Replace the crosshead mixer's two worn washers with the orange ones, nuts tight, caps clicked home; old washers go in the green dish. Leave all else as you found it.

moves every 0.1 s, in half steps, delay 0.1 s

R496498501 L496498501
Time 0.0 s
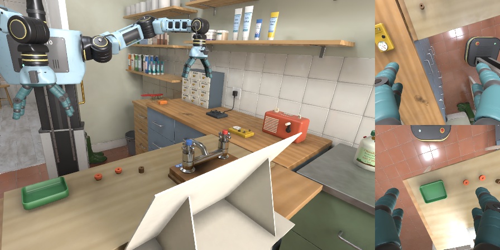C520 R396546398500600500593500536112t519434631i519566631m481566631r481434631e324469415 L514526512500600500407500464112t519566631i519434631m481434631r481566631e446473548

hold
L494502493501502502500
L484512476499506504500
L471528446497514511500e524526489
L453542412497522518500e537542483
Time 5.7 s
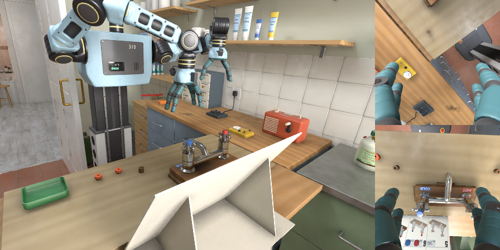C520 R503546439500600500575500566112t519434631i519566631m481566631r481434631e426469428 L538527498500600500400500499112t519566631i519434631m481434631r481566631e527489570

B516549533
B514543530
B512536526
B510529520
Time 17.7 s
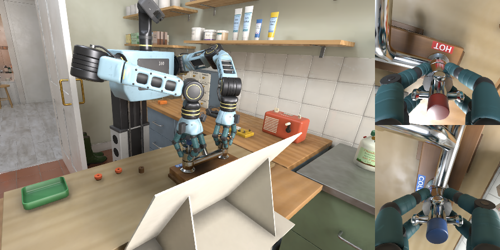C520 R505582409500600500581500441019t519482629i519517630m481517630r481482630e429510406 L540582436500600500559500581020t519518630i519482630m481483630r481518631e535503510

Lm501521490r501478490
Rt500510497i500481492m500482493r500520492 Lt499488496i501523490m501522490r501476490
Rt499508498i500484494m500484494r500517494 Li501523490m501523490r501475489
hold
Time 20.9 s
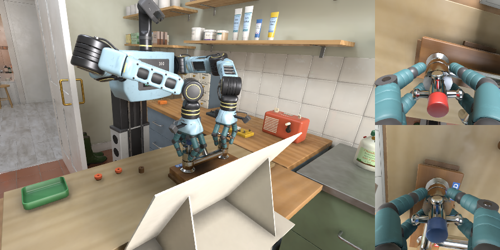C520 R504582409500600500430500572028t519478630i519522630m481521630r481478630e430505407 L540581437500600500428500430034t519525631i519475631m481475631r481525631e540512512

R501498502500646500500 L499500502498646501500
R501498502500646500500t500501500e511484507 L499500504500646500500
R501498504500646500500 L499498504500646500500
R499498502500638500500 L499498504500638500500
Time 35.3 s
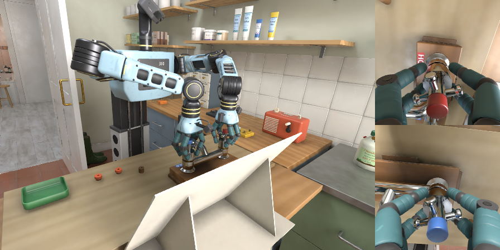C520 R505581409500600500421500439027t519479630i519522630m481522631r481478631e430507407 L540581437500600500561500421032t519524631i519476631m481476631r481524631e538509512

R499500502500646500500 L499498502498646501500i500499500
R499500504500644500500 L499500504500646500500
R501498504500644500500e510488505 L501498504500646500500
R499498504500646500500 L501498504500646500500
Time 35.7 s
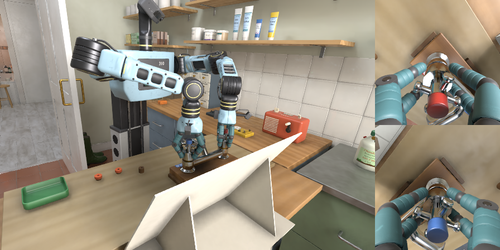C520 R504581409500600500402500520027t519479630i519522630m481522631r481478631e430506407 L540581437500600500480500402033t518524631i519476631m481475631r481525631e539510512

R499498502501646502500 L499498504498646501500
R499498502500646500500 L499498504498646501500
R499498502500646500500e510486505 L499500502498644501500
R501498502500646500500 L499500502500644500500
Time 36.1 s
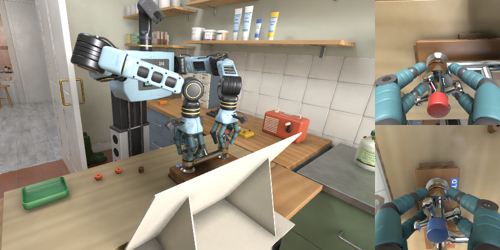C520 R504581409500600500450500587027t519479630i519522630m481522630r481478631e431504408 L540581437500600500413500451033t518524631i519475631m481475631r481525631e540512513

R499498502500646500500 L499500502500644500500
R501498504500634500500 L499498502500636500500
R499498502500594500500 L499498502498594501500
L499498504498548501500
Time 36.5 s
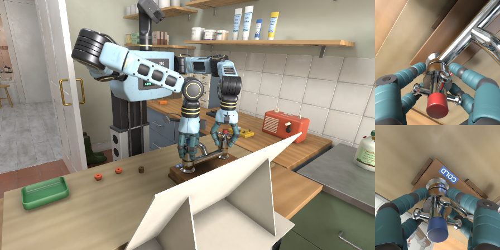C520 R504581409500600500530500595027t519479630i519522630m481522630r481478631e431501408 L540581437500600500405500530033t518524631i519475631m481475631r481525631e540514512

R499498502
hold
L499500502500500500500
hold
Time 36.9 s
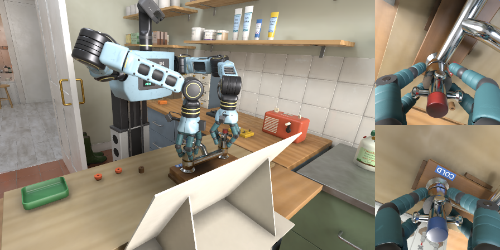C520 R505581409500600500542500591027t519478630i519522630m481522630r481478631e431501409 L540581437500600500409500541033t518524631i519475631m481475631r481525631e541514513

hold
L499498504
hold
Rm500498499
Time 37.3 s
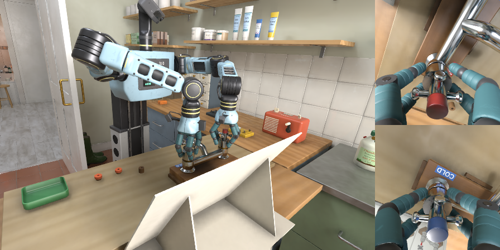C520 R504581409500600500541500591027t519478630i519522630m481522630r481478631e431501409 L540581437500600500409500541033t518524631i519475631m481475631r481525631e541514513

R499500502
hold
hold
hold
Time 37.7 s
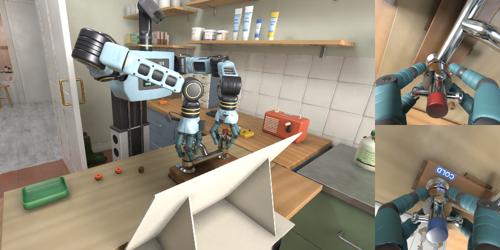C520 R504581409500600500541500591027t519478630i519522630m481521630r481478631e431501409 L540581437500600500409500541033t518524631i519475631m481475631r481525631e541514513

Rt499500501i500500501m500502501r500501501 Lt500498500i500502500m500502500r500498500
R499500502500498500500t499502501i500497501r500504501 L499498502500498500500t500496500i500505500m500505500r500495500
R499500502500496500500t499503501m500502501 L499498502500494500500t500496500
R501498502500486500500t500499500i500495500r500505500 L499500502500486500500t500496500i500505500m500505500r500495500
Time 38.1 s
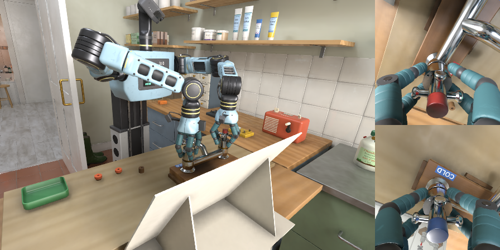C520 R504581409500600500541500591026t519479631i519521631m481522631r481479631e431501409 L540581437500600500409500541028t518522631i519478631m481478631r481522631e541514513

R501498502500446500500t500503499i500494498m500493499r500507498 L499500504500448500500t500496500i500499500m500500501r500501500
R501498502500402500500t500510496i500483493m500482494r500517493 L499500504500404500500t500498499i500506498m500505498r500495498
R499498502500370500500t500518493i500473487m500473489r500527487e501512498 L501498504500368500500t500491497i500517494m500517494r500484495e494490495
R499498502500358500500t500518493i500472486m500474488r500528486 L501498504500356500500t500484494i500528488m500527488r500474489
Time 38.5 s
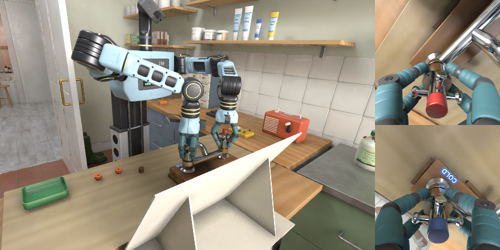C520 R504581409500600500507500600021t519481630i519519631m481519630r481481631e431502408 L540581437500600500400500507025t518520631i519479631m481479631r481520631e540514513

R499496502498354501500t500515494 L501498504500352500500t500482493i500529487m500528487r500473488
R499496502498352501500 L499498504499352498500i500527488
R499496502498352501500 L499496502500352500500i500526488m500525488
R501496502500352500500e499510498 L499496502500352500500
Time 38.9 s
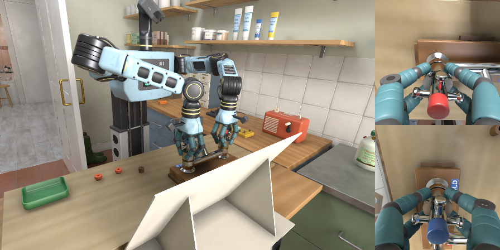C520 R504581409500600500429500571019t520483629i519518630m481518630r481482631e431504408 L540581437500600500429500429020t519519630i519482630m481483630r481518630e540512513

R501496502500352500500 L499496504500352500500
R501496502500352500500 L499496504502352499500
R501496502499352498500 L501498504502352499500e489490493
R501496502499352498500 L501498504500352500500
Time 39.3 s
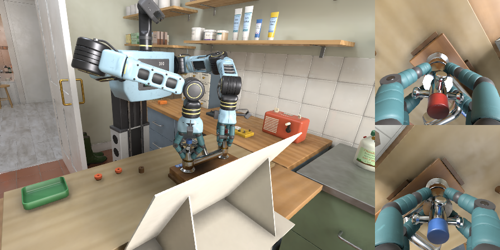C520 R505581409499600500400499492019t520484629i519518630m481519630r481482631e431506407 L540581437500600500508500400020t519518630i519482630m481483630r481518630e540511512

R499496502499352498500e499508498 L501496504500352500500
R501496502500352500500 L499496504500354500500
R501496502500352500500 L499496504500354500500
R501496502500352500500 L499496504500352500500
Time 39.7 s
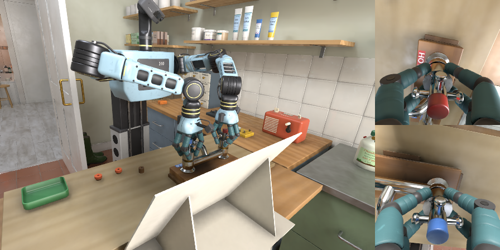C520 R505581409500600500441500419018t520483629i519518630m481518630r481482631e430508407 L540581437500600500581500441020t519518630i519482630m481482630r481518630e538508512

R501496502499352498500e502506499 L499496504500352500500
R501494502499354498500 L499496504500352500500
R501494502500354500500 L500494506500352500500e487484491
R501492502500352500500 L500494506501352502500
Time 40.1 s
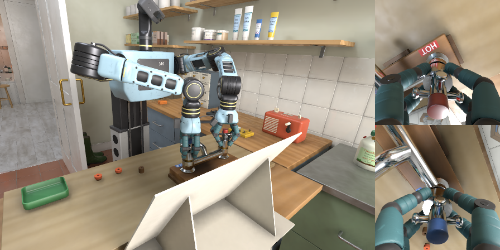C520 R505581409500600500523500403018t520483629i519518630m481518630r481482631e430509406 L540581436500600500597500523020t519518630i519482630m481482630r481518630e537506511

R501492502500352500500 L499492504501352502500
R499490502499360498500 L499492504500360500500
R499490502499400498500 L499492504500400500500
L499494504t499485493i501525488m501524488r501475488
